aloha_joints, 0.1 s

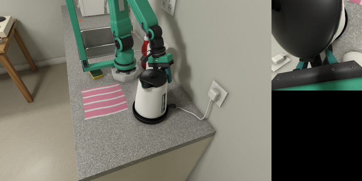R joints -20 -13 145 24 78, 295 108 152, 39 14 -91, -77 -50 -40, 50. Camera 815 -224 660, -68 24 -69, 34 94 0
[-0.350, -0.229, 2.531, 0.416, 1.366, 0.45]

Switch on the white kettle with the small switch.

[-0.348, -0.307, 2.520, 0.505, 1.364, 0.45]
